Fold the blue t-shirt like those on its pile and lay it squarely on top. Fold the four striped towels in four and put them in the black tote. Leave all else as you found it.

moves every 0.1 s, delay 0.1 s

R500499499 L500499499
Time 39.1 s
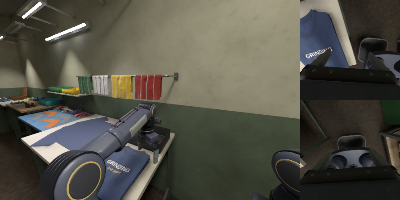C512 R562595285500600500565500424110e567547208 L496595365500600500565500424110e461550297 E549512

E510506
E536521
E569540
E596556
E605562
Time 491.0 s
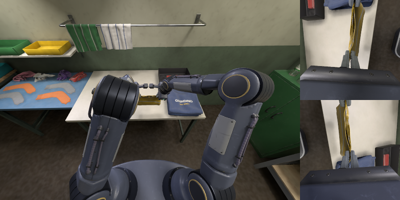C549 R513642384477588541499457590004e562549305 L480642383521588541501542409004e480548296 E500549

B557493489
B561492488
B564491488
B566490488
B566490488
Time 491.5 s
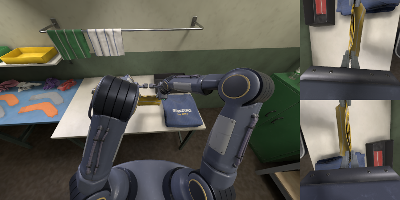C549 R513642383477588541499458591004e562549306 L480643383521589541501542409004e480548297 E500549

B566491488
B565491488
B566491487
B562491488
B558492489
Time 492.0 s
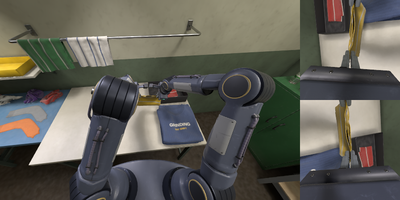C549 R513643383477588541499458591004e562548305 L480643382521589541501542409004e480548296 E500549

B554493490
B547494491
B541494493
B534495494
B527496495
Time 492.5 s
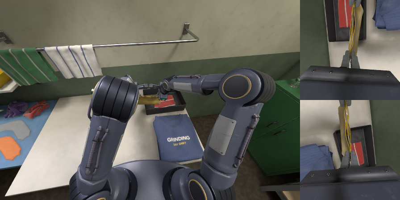C549 R513642383477588541499458591004e562548303 L480642382521589541501542409004e480548293 E500549

B519498496
B511499498
hold
hold
hold
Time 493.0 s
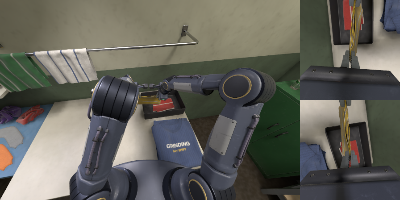C549 R513642383477588541499457590004e561548302 L480642382521589541501542409004e479548292 E500549

hold
hold
hold
hold
hold
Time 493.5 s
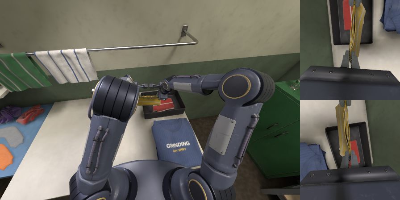C549 R513642383477588541499457591004e561548302 L480642383521589541501542409004e479548293 E500549

hold
hold
hold
hold
hold
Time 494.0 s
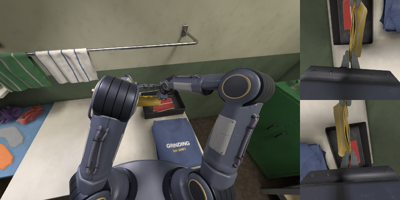C549 R513642383477588541499457590004e561548302 L480642383521589541501542409004e479548293 E500549

hold
hold
hold
hold
hold
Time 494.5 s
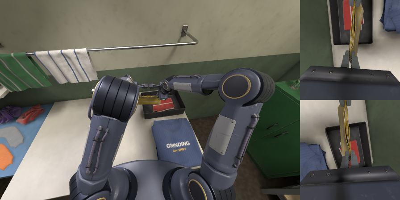C549 R513642383477588541499457590004e561548302 L480642383521589541501542409004e479548293 E500549

hold
hold
hold
hold
hold
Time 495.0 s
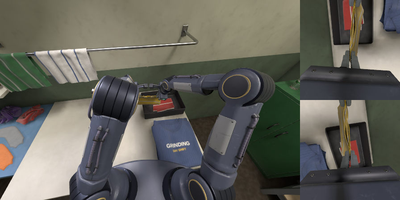C549 R513642383477588541499457590004e561548302 L480642383521589541501542409004e479548293 E500549

hold
hold
hold
hold
hold
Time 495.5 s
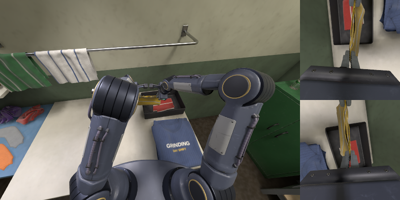C549 R513642383477588541499457590004e561548302 L480642383521589541501542409004e479548293 E500549

hold
hold
hold
hold
hold
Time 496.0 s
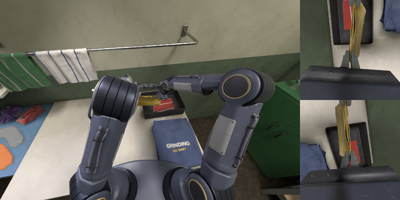C549 R513642383477588541499457590004e561548302 L480642383521589541501542409004e479548293 E500549

hold
hold
hold
hold
hold
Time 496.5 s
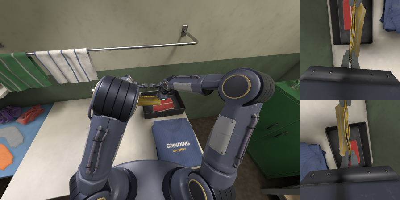C549 R513642383477588541499457590004e561548302 L480642383521589541501542409004e479548293 E500549

hold
hold
hold
R506499502 L506499501
R513499506501499500500 L513499503501499500500
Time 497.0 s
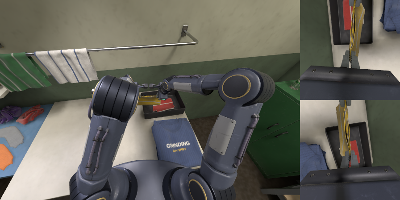C549 R513642383477588541499457590004e562549302 L480642383521588541501542409004e480548293 E500549

R520500509501497500500 L521500505502497500500
R523500511502497500500 L525500507502497500500
R525500513502497500500 L525500509502497500500
R524500514502497500500 L525500510502497500500e522514501
R524501515502497501500 L524500511502497500500e523516502
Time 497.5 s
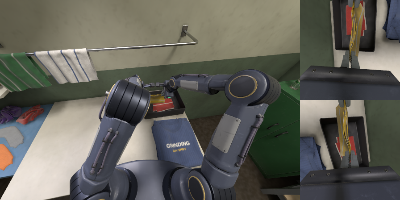C549 R525643390475587542494455589004e571552304 L492643387519587545505545411004e489553292 E500549

R523501516502497501500 L523501512502497500500
R522501517502496500500 L522502513502496500500
R520501518503496500500 L521502515503496500500
R518503520503496500500 L519502517503496500500
R516504522503496500500 L516503518503496500500
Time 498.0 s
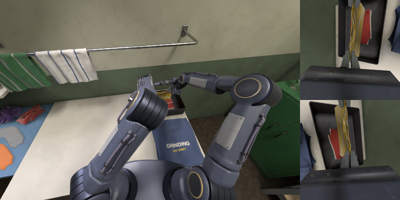C549 R537644399471585544489452587004e579560308 L505644395516586549511548413004e499563294 E500549

R513506524503497500500 L513506520503497500500
R509507524503499500500 L510508522504499500500
R506510525503500500500 L506510523504500500500e504522517
R504512524503500501500 L504512523503500500500e503523518
R503514522503500501500 L504514523503500500500e501523520
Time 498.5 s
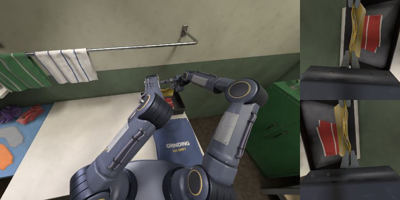C549 R543648413469583547486447584004e582571317 L511648407513583555514553416004e503574302 E500549

R503515522504500500500 L503515523503500500500e499523520
R502518520504500500500 L501517521503500500500e498524519
R501519517503501500500 L501519518503500500500
R501522512502501500500 L501522513503500500500
R500524506 L500524507
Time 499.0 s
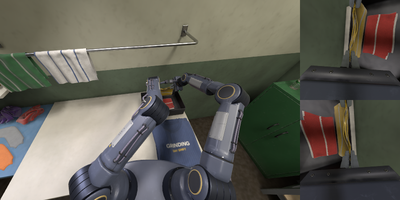C549 R545659424469580551486443581004e581583324 L513659419513580558514557419004e502586310 E500549

R500526499499500500500 L499527499499500499500
R500526493497500499500 L501526492496500499500
R501526487494500499500 L501526487494500499500
R502525484492500499500 L501525484492500499500e501512504
R503523480491500498500 L502523480491500498500e501509503
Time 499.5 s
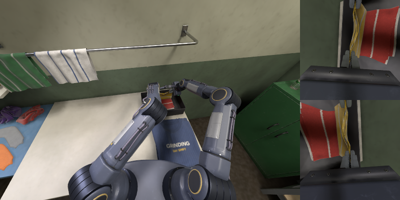C549 R545673422469583546486448584004e581589327 L513674416514583554514552416004e502592313 E500549

R503522477490500498500 L503521477490500498500e501506501
R503518476490499498500 L503519476490500498500
R503519475489499498500 L503519475489500498500
R503516477490500498500 L502517477490500498500
R502513480491500498500 L502514480491500499500
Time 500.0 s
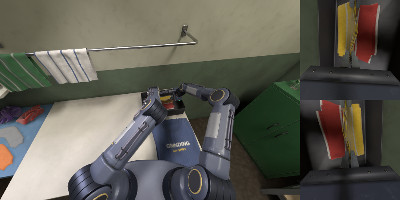C549 R548685410472591529484465592004e580590327 L515685405517591537516535408004e502593314 E500549

R501509484493500499500 L501509484493500499500
R500506489495500499500 L501505489495500499500
R500502493 L500502494
hold
R500499499
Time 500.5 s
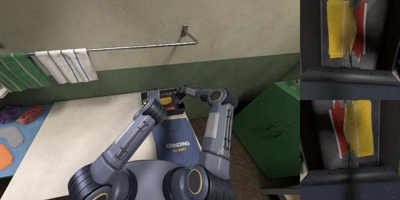C549 R548689404474594521484474595004e580591328 L516689399518594529516526405004e502593314 E500549

hold
hold
hold
R498499499
L498499499
R498499499
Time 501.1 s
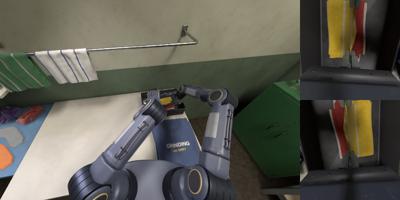C549 R548689404474594521484474595004e580591328 L516689399518594529516526405004e502593314 E500549

hold
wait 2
R499499497 L500499498
R500499496 L500499496
R500499495 L500499495
R500499495 L500499496
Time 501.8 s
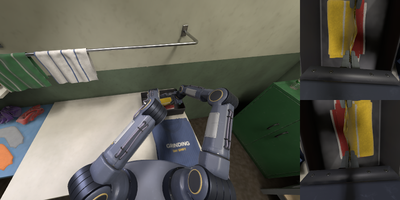C549 R548689403474594521484474595004e580590327 L516689398518594529516526405004e502593314 E500549

R500499496 L500500496500501500500
R501499496 L500500496
hold
L499499498
hold
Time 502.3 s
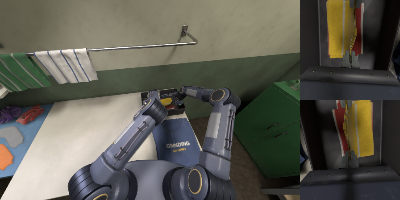C549 R549689402474594521484474595004e581589327 L517689397518594529516526405004e503592313 E500549

hold
R499499499500500500526 L499499499500500500526
hold
hold
hold
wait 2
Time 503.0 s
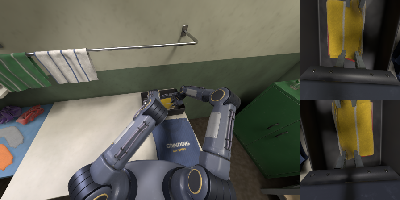C549 R549689402473594521484474595030e581589327 L517689397518594529516526405030e503592313 E500549

hold
hold
R499492497501500500510 L499492497501500499510
R499485495501501500520 L499485494501499500520e504491493
R500478493503501500500 L500477492503499500500e507486487
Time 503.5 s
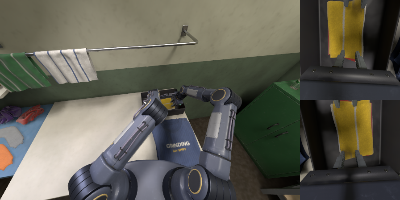C549 R549686401474594522484473595030e581587325 L517686396518594529516527405032e503589311 E500549

R500474493505500501500 L500474492504500500500
R500471493506500501500 L500471493506500501500
R500470494507500501500 L499471494507500502500
R499470494508500501500 L499471494508500501500
R497472493508500502500 L497472494508500501500
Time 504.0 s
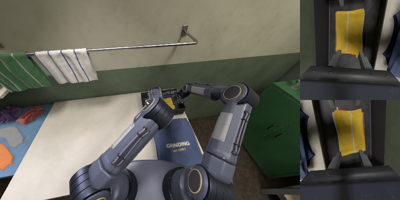C549 R549672398472590533485462591050e585574317 L517672393516590540516538409050e505577302 E500549

R493472492508500502500 L494472492508500501500e502481480
R490473492508500501500 L490473491508500502500
R486475491508499501500 L486475491508500502500
R484476491507500501500 L484477491508500501500
R484480492506500501500 L485481492507500501500
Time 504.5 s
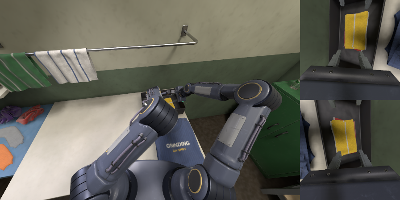C549 R544658394470584546486448585050e585563308 L511658389514583553515552416050e503565292 E500549

R485484492506500501500 L486484493505500501500
R489488494504500501500 L489488494504500501500
R492491496503500501500 L492492495
R495496497 L495496497501500500500
hold
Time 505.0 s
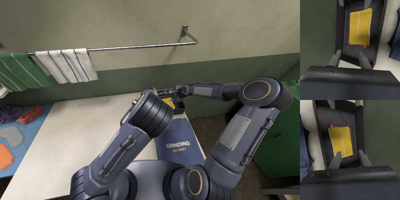C549 R539652392468579552487442581050e583558304 L507652386513580559514557419050e499558289 E500549

hold
L499499499
hold
B498505502
B493513504
B488522507
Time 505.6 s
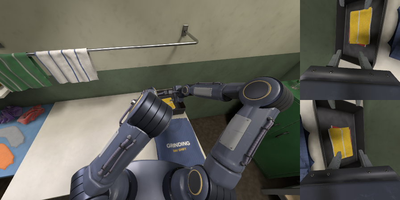C549 R538653392468579552487442581050e582558304 L506652386513580558514557419050e498558288 E500549

B484531510
B480539512
B476546514
B474551516
B471555518
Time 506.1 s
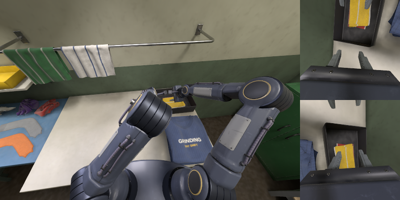C549 R538652392468579552487442581050e583558304 L506652386513580559514557419050e498558288 E500549

B469559519
B468560519
B469559519
R500499499 B470557519
B471555518
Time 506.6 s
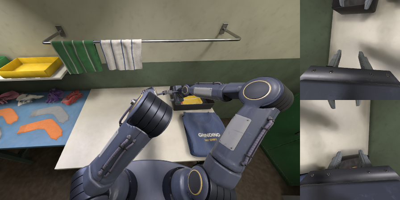C549 R539652392468580552487442581050e583558304 L507652386513580559514557419050e499558288 E500549

B473551516
B477544514
B480538512
B486528509
B490520506
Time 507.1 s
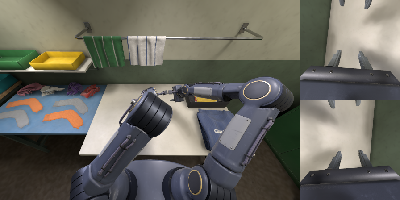C549 R539652392469580552487442581050e584558305 L507652387514580559514557419050e499558289 E500549

B495510503
hold
hold
hold
hold
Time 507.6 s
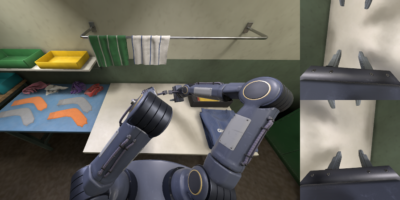C549 R539652392468580552487442581050e583558304 L507652386513580558514557419050e499558288 E500549

hold
hold
hold
R497498499504501500500 L493499500504501500500
R494497498508502500500 L487500501508502501500
R491497498511503500500 L483500501510502501500
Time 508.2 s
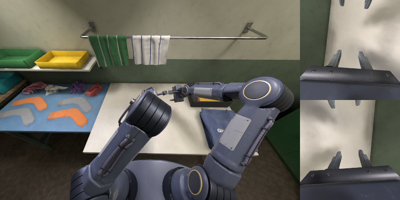C549 R538652392469577555488439578050e581556304 L505652387514578562513560421050e492555291 E500549

R492497499511503501500 L482499501510502501500e425483535
R492497500511503501500 L482494503512502501500e427492532
R492496500514504501500 L483491505515503501500e437502528
R491494499516504501500 L482491505517504501500e451508522
R492492500517504501500 L481492506518504501500e463511519
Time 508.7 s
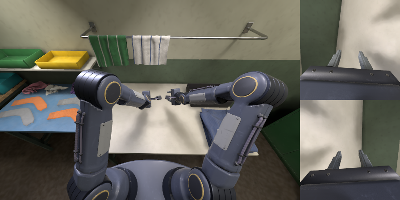C549 R534650392472562573494422563050e568552304 L496650389515562577508577437050e457551306 E500549

R492492501518505500500 L482491506518505501500e472512517
R493491502518505500500 L484491507518505502500e479513516
R494491501518505501500 L485492506518504502500
R495491501518504501500 L487491506518503501500
R495490501518503501500 L489490506518503501500
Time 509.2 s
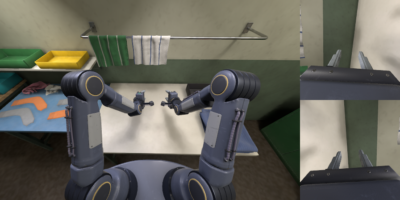C549 R531646393478534591499406535050e558555311 L487646393520534592501594466050e447558314 E500549

R495489502518502500500 L489489507518502501500
R495487504518501500500 L489488508518501500500
R495485506519500500500 L489486509518500500500
R495484507519500500500 L490484509518500500500
R496482509518500500500 L491482510519500500500
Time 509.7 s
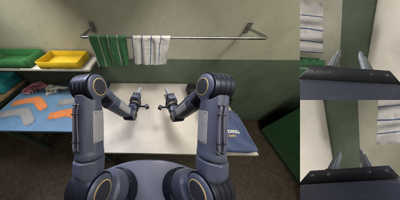C549 R528640395480501598500400501050e552565320 L481640397522502597500600498050e446566321 E500549

R496481511519500500500 L492481511519500500500
R497479513519500500500 L492479513519500500500e497519512
R497478514519500500500 L493478513519500499500e492521512
R497477515518500500500 L494477513518500499500e494519510
R498477515518500500500 L494477513518500500500
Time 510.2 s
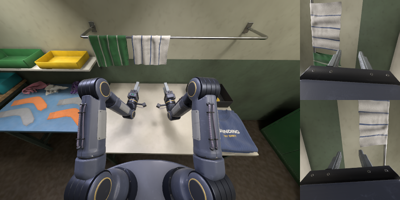C549 R526629403480468593499405467050e549574326 L477629404522468592501595533050e444576327 E500549

R499479514516500500500 L496478511516500500500
R499482512513500500500 L498482509513500500500
R499485509511500500500 L499485507511500500500
R500489506508500500500 L499489505508500500500
R500494503504500500500 L500494502504500500500
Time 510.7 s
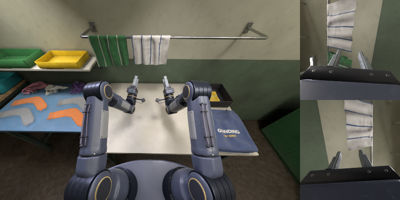C549 R526619410480446582499417444050e547580330 L475619410522446581501583555050e445582330 E500549

hold
hold
L500499499
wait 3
R501499499 L501499499
hold
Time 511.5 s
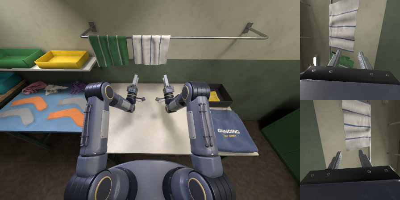C549 R526618410480444580499418443050e547581330 L475618411522444580501582557050e445582330 E500549

hold
hold
R499498505502500500500 L500498505502500500500
R498497512504500500497 L499497513505500500497
R498495519506500500500 L498495520507500500500
R498492523508500500500 L498492524508500500500
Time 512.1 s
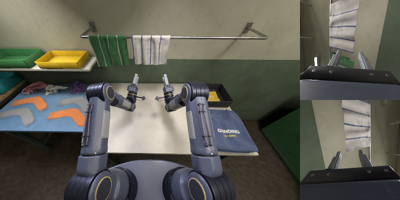C549 R525617415480441578500420439050e547585332 L475618415522440577501579561050e446587332 E500549

R498490523509500500500 L498489524508499500500
R499487523509501500500 L499487523509499499500
R499484522507501500500 L500484522507500499500
R500481520505500500500 L500482521505500500500
R500481516503500500500 L500481517503500501500
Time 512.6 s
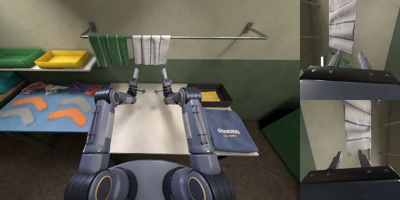C549 R524611427480430568499431428047e545595335 L474611429521429568501569572047e449597335 E500549

R501483512502500500497 L501483512502500500497
R500485508502500500497 L501485507502500500497
R501490505 L500490504
R500494502500500500497 L500494502500500500497
R500497499500500500497
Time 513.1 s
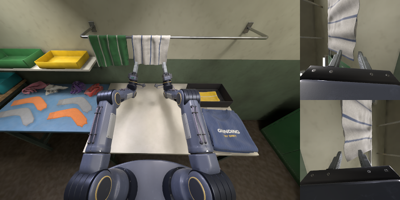C549 R525604433480427566499433426044e545596335 L474604434521427565501567574044e449598335 E500549

hold
hold
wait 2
R500499499500500500496 L500499498500500500496
hold
R500499499500500500496 L500498498501500500496
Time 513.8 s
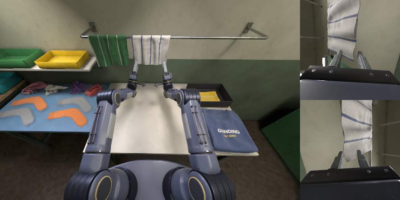C549 R524604433480427566499433426040e545596335 L475604434521427565501567574044e449597335 E500549

L500498499501500500496
R500499498500500500496 L500499499500500500496
hold
R500499498501500500496 L500499498500500500496
L500499498500500500496
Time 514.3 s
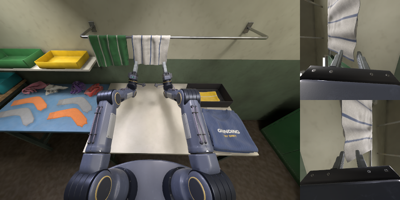C549 R524604433480427566499433426028e545596335 L475604435521427565501567575036e449598335 E500549

R501499499500500500496 L500499499500500500496
hold
R500499498500500500496 L500499498500500500496
L500499498500500500496
R500499499500500500496
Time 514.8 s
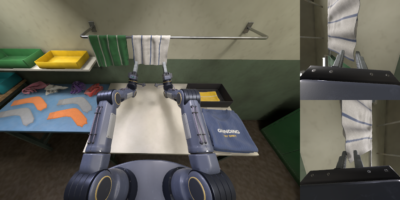C549 R525604433480427566499433426020e545596335 L475604434521427565501567574032e449598335 E500549

R500499499 L500499499500500500496
R500499499500500500496
L500499498500500500496
R500499498500500500497 L500499498
L500499499500500500496
